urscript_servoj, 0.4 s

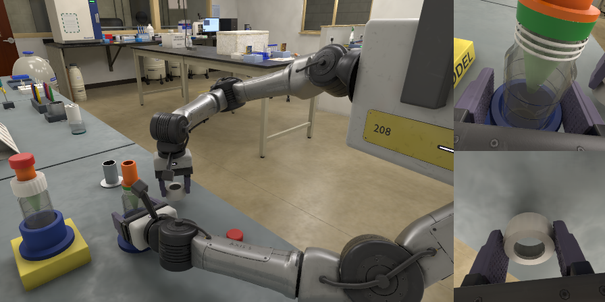R joints 26 71 -36 116 -109 90 -36, 405 -417 51, 0 0 -100, 95 -32 0, 53. L joints 48 -19 -60 46 -70 25 -80, 535 -340 68, 17 -98 -13, -98 -18 0, 76. Torso joints 292. Base. Camera 660 234 467, -50 -77 -41, -84 55 -1
servoj([0.4546, 1.2395, -0.6306, 2.0185, -1.9031, 1.5673, -0.6263]) # right
rq_move(112) # right
servoj([0.8304, -0.3379, -1.0484, 0.8002, -1.2271, 0.4433, -1.3923]) # left
rq_move(50) # left
set_torso([0.292])
set_base([0.000, 0.000, 0.0000])

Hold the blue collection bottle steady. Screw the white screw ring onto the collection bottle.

servoj([0.6358, 1.2157, -0.5904, 2.1431, -1.7740, 1.7861, -0.5470]) # right
rq_move(124) # right
servoj([0.8304, -0.3391, -1.0470, 0.7979, -1.2261, 0.4447, -1.3950]) # left
rq_move(77) # left
